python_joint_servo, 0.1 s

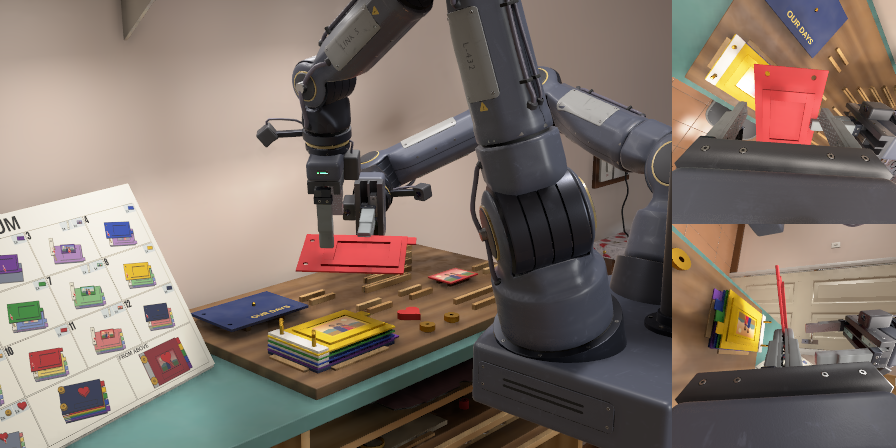R joints 6 73 35 69 17 77 -23, 442 108 166, -61 75 -25, -16 19 97, 2. L joints -39 16 -41 112 2 47 -144, 428 192 204, 15 -18 -97, 61 -76 24, 96. Torso joints 580. Base. Camera -524 1078 519, 71 -67 -24, -69 -73 -2
right.servo_j([0.102, 1.270, 0.619, 1.202, 0.304, 1.340, -0.398])
right.gripper.move(0.002)
left.servo_j([-0.679, 0.283, -0.717, 1.951, 0.030, 0.816, -2.518])
left.gripper.move(0.096)
torso.move(0.580)
base.move(0.000, 0.000, 0.000)

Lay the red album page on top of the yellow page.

right.servo_j([0.104, 1.277, 0.621, 1.209, 0.314, 1.331, -0.394])
right.gripper.move(0.000)
left.servo_j([-0.677, 0.285, -0.711, 1.958, 0.036, 0.804, -2.521])
